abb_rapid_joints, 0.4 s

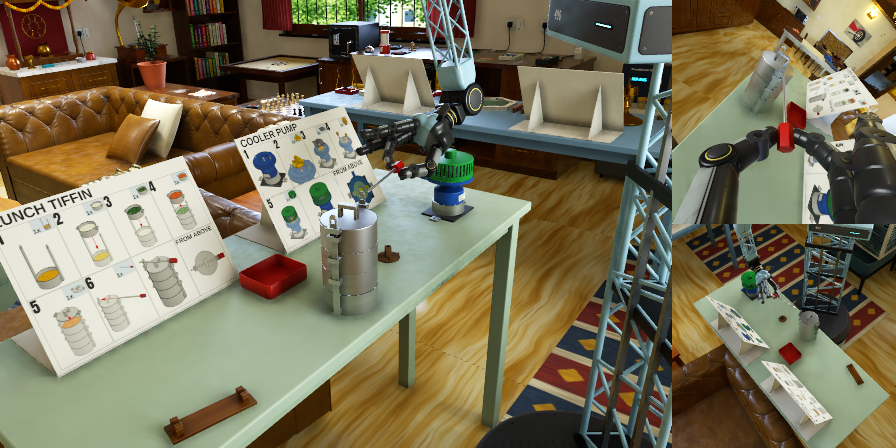R joints 52 76 -14 111 -102 -78 47, 433 -258 208, 60 70 -39, 77 -39 50, 13, tips 0 -18 175, 30 103 173, 0 18 177, -30 99 175. Torso joints 865. Base. Camera 503 989 627, 6 -91 -41, -100 -5 -4
MoveAbsJ [51.9,76.0,-13.7,110.6,-102.2,-78.4,47.4], vmax, fine, tool0;
g_MoveTo 12.8;
Set_thumb [0.0,-18.3,174.9];
Set_index [30.3,103.5,173.1];
Set_middle [0.0,17.8,177.0];
Set_ring [-30.3,98.8,175.1];
Set_torso [864.5];
Set_base [0.0,0.0,0.0];

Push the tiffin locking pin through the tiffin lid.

MoveAbsJ [51.4,76.2,-13.1,111.2,-101.3,-77.8,46.8], vmax, fine, tool0;
g_MoveTo 0.0;
Set_thumb [0.0,2.9,165.2];
Set_index [30.3,108.2,169.9];
Set_middle [0.0,-12.5,161.9];
Set_ring [-30.3,99.6,174.6];
